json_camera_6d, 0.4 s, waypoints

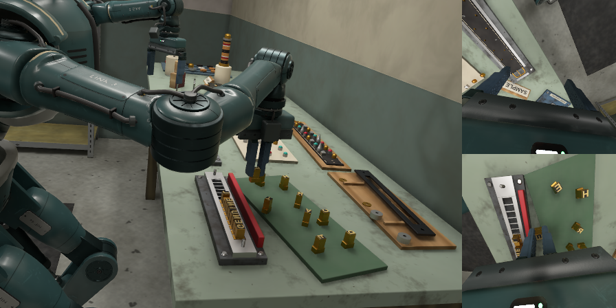R 49 31 822, -13 92 37, 93 -2 37, 13. L -209 -247 1276, -15 92 36, -82 -32 47, 110. Base. Camera 1201, 14 -92 -36
{"right": {"position": [0.049, 0.031, 0.822], "rotation": [-0.347, -0.391, 0.852, 0.928, -0.015, 0.371], "gripper": 0.013}, "left": {"position": [-0.209, -0.247, 1.276], "rotation": [-0.549, 0.227, -0.805, -0.823, -0.316, 0.472], "gripper": 0.110}, "base": [0.000, 0.000, 0.000]}

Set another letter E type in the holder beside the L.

{"right": {"position": [-0.008, 0.039, 0.793], "rotation": [-0.209, -0.386, 0.898, 0.967, 0.055, 0.249], "gripper": 0.008}, "left": {"position": [-0.209, -0.247, 1.276], "rotation": [-0.549, 0.228, -0.804, -0.823, -0.317, 0.472], "gripper": 0.110}, "base": [0.000, 0.000, 0.000]}
